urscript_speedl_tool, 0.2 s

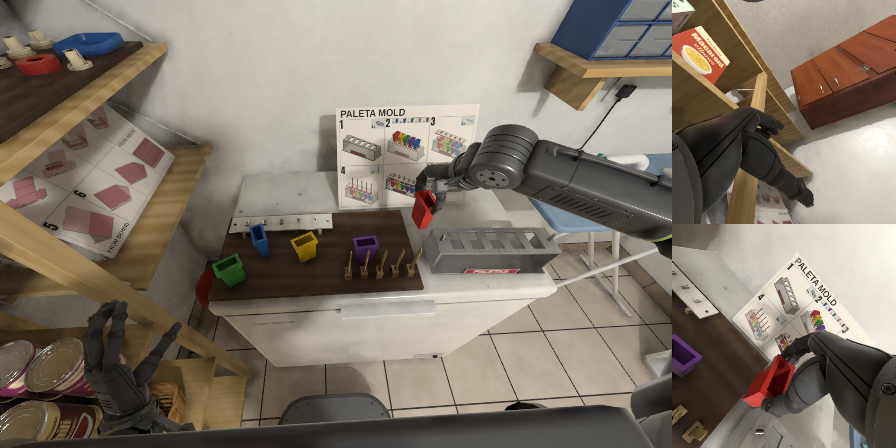R 203 382 386, -1 100 1, -21 -1 98, 54, tips 13 5 105, 20 72 106, 6 72 105, -8 33 49, -18 34 44. L -280 373 121, 10 -6 99, 30 95 2, 81, tips 13 10 103, 18 -89 104, 3 -90 105, -11 -90 102, -24 -88 86. Base. Head -3 50. Camera 588, 0 77 64, 100 0 0

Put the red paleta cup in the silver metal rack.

speedl(in_tool([-0.214, -0.092, 0.014, -0.01, 0.01, 0.50]), a=5) # right
rq_move(131) # right
set_thumb([0.000, 0.000, 0.000]) # right
set_index([0.000, 0.000, 0.000]) # right
set_middle([0.000, 0.000, 0.000]) # right
set_ring([0.000, 0.005, -0.004]) # right
set_little([0.000, 0.000, 0.000]) # right
speedl(in_tool([0.003, 0.000, -0.001, 0.00, 0.00, 0.00]), a=5) # left
rq_move(0) # left
set_thumb([0.000, 0.000, 0.000]) # left
set_index([0.000, 0.000, 0.000]) # left
set_middle([0.000, 0.000, 0.000]) # left
set_ring([0.000, 0.000, 0.000]) # left
set_little([0.000, 0.000, 0.000]) # left
set_base([0.000, 0.000, 0.00])
set_head([0.00, 0.00])
